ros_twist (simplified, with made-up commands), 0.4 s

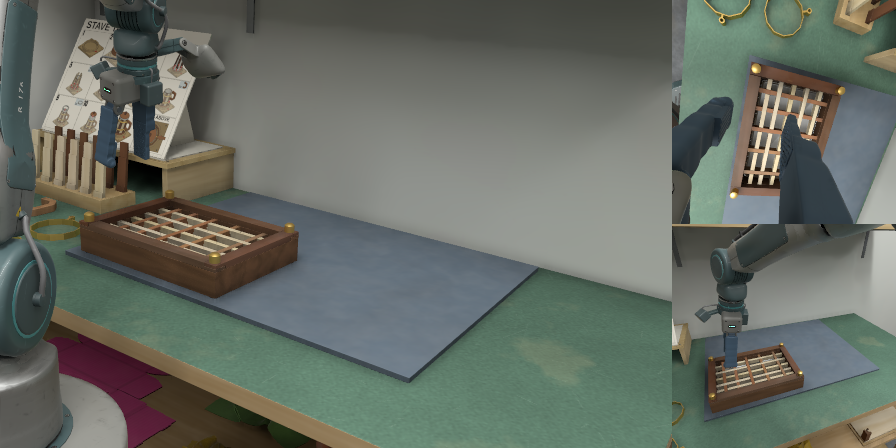R 494 260 198, 14 16 -98, 99 -6 13, 60. Base. Camera -371 -696 506, 80 51 -32, 55 -83 6

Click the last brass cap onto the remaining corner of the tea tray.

twist: {linear: {x: -0.032, y: -0.018, z: 0.008}, angular: {x: -0.05, y: 0.03, z: 0.00}}
gripper: {position: 0.060}
cmd_vel: {linear: {x: 0.000, y: 0.000}, angular: {z: 0.000}}
